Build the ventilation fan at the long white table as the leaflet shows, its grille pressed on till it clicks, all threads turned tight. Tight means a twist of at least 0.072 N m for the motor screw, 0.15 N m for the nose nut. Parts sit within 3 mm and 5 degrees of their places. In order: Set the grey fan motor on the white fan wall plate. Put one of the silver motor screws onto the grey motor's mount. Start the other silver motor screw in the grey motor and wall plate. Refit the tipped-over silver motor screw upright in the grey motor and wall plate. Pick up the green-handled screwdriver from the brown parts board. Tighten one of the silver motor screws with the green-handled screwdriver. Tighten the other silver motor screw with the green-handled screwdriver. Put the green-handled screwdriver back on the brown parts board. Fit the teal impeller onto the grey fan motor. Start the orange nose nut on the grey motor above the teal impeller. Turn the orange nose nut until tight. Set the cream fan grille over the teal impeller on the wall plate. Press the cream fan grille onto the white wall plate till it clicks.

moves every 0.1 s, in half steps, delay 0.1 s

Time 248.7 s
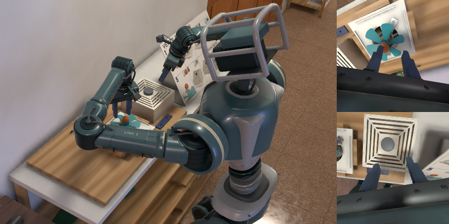C539 R508759619462592508521500598056e595717649 L473765560497600502414498449040e456721486

R422522474501494506500 L472484447511398503500
R440518480 L472486447513398502500
R457512486501498502500 L473488449513398502500
R475506493 L474488448514398501500
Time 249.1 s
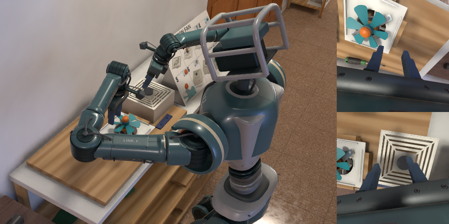C539 R492764613459591507517500599056e579719647 L467761548491599506469503405040e456720473

L474490448516400500500
L473490446520400498500
L472492447520400498500e517498434
L472492447521400497500e521498432
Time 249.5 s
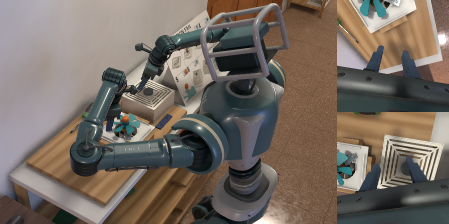C539 R489764612459591507517500599056e576719646 L462759537485598509540515410040e458720459

L472492447523400496500e524500438
L473492446524400493500e527502438
L473492446525402492500
L472492447526402494500
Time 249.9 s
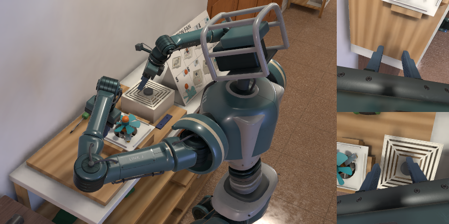C539 R489764612459591507517500599056e576719646 L456757526480597513589524462040e463720445

L473494446528402493500
L473494446530402492500
L473494446531404489500
L470494444531408489500
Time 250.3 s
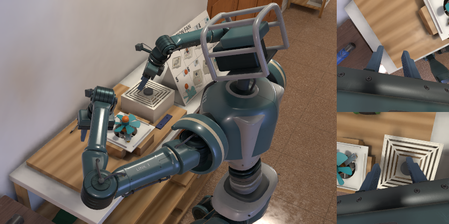C539 R489764612459591507517500599056e576719646 L449755513473595517589517542040e473722430

L468494440531416489500
L471496443522440494500
L476496451512466497500
L487498473
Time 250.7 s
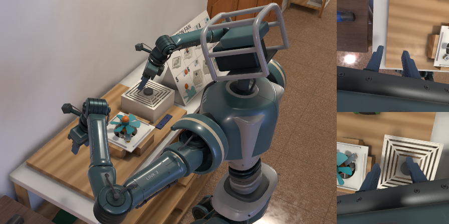C539 R489764612459591507517500599056e576719646 L444754502470593520558502581040e481722421

L497500490502496499500
R500500500
L500500500
R503502501
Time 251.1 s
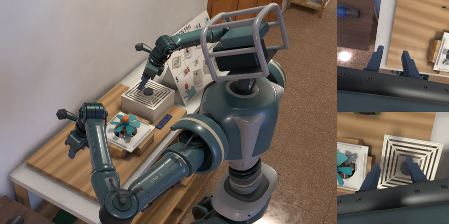C539 R489764612459591507517500599056e576719646 L442754499469593520553499585040e484722419

R517510502
R533522504499502498500
R542536505499504498500
R544544504499506498500
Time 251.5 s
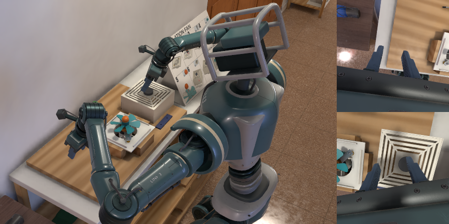C539 R493767613460591507518500598056e579720647 L442754499469593520553499585040e484722419

R529544502
R512540500
R502534499
R500526500
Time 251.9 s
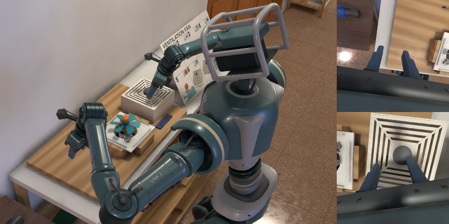C539 R498776613460591508520500598056e584724648 L442754499469593520553500585040e484722419

R502518499499500498493
hold
R501518497
R501518497496500498493
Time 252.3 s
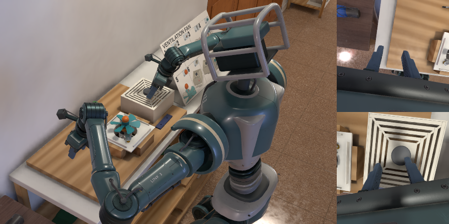C539 R498777614459591509520499598050e584725648 L442754499469593520553500585040e484722419

hold
R501518495495500496493
hold
R501518495496500498493
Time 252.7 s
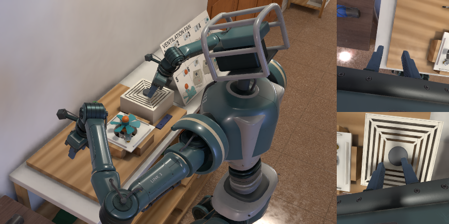C539 R498777614460591510521499598036e584725648 L442754499469593520553500585040e484722419

hold
R501518495496498498493
R501518495495498496500
R501518495495500496493
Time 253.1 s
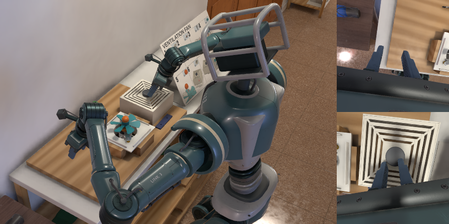C539 R498777614459591510520498598023e584725648 L442754499469593520553500585040e484722419

Re495498499
R501518495496500498494
hold
R501518495496498498496
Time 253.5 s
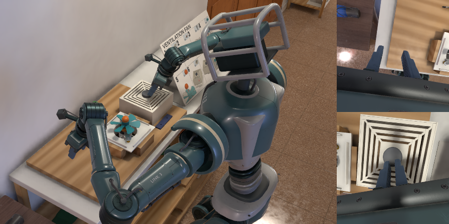C539 R498777614459591510521499598011e584724648 L442754499469593520553500585040e484722419

hold
R501518497497500495497
hold
R499518498498500497500
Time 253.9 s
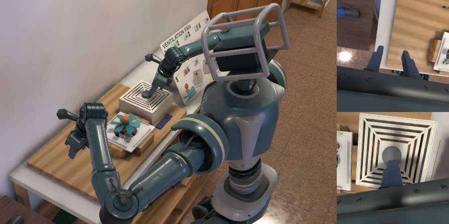C539 R498777613460591509521500598000e584724648 L443754499469593520553500585040e484722419

hold
hold
R499518498498500497540
R499518498498500497540
R497518499499500498540
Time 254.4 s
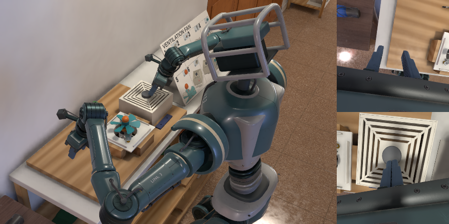C539 R498777613460591508520500598005e584724648 L443754499469593520553500585040e484722419

R499516505499500498540
R501516506498500497538
hold
hold
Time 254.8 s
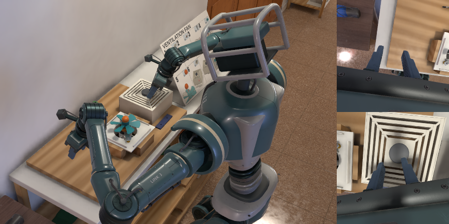C539 R498777613459591508520500598041e584724648 L442754499469593520553499585040e484722419

hold
hold
hold
R502502503
R502486503
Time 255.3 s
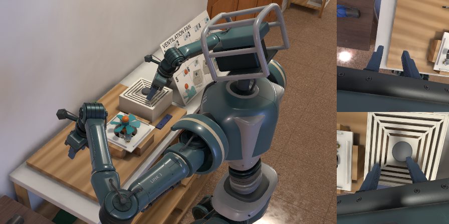C539 R498777613460591508520500598056e584724648 L442754499469593520553499585040e484722419

R499462503
R497442499500500500500
R499442498
R499454498
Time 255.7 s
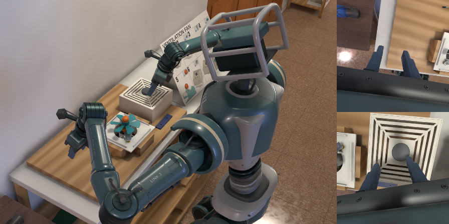C539 R498771613461592508520500598056e584721648 L442754499469593520553500585040e484722419

R500470500
hold
hold
hold
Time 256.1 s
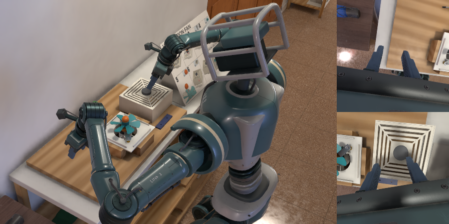C539 R498764613461592508520500598056e584719648 L442754499469593520553500585040e484722419

hold
R495522515500502500500
R492546526500504500500
R493560525500504500500
R496558516500504500500
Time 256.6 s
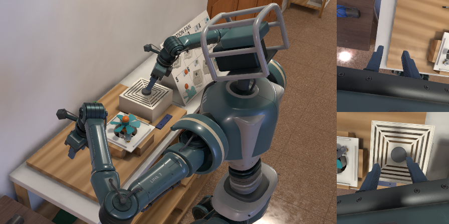C539 R497768616461592508522500598056e584721648 L442754499469593520553500585040e484722419

R500548507e500514500
R501534502
R500518500
hold
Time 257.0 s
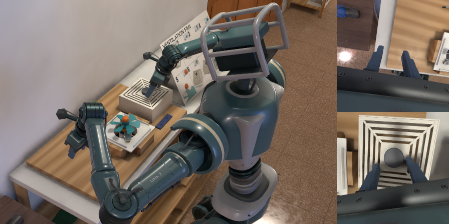C539 R497778618461592509523500597056e584724648 L442754499469593520553500585040e484722419

hold
R499500498500500500493
hold
R500500500500500500493
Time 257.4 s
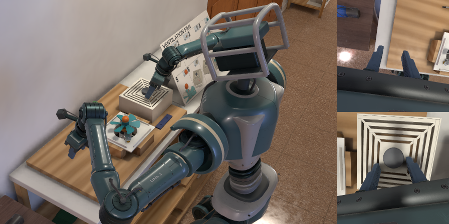C539 R497779618461592509524500597052e584725648 L442754499469593520553500585040e484722419

hold
R500500500500500500493
hold
R499500498500500500493
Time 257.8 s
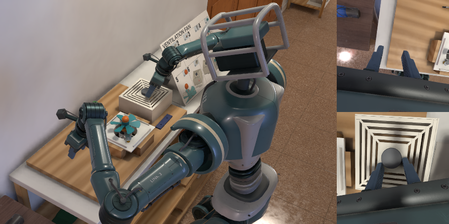C539 R497779618461592509524500597040e584725648 L442754499469593520553500585040e484722419

hold
hold
hold
R500490500
R500478500
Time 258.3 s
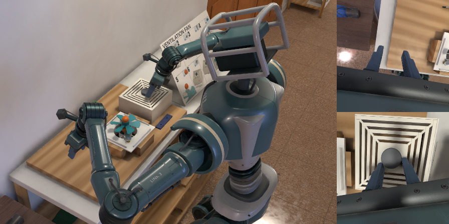C539 R497779618461592509524500597039e584725648 L442754499469593520553500585040e484722419

R497458495
R493442488
R486428471
R479418457
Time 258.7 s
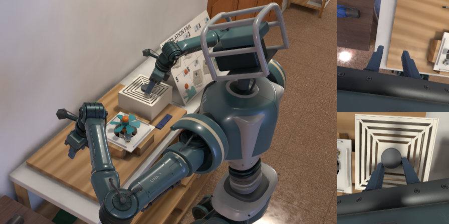C539 R496772617461592509523500597039e583722648 L442754499469593520553500585040e484722419

R474420443
R472426435e446454478
R469430430
R467436427
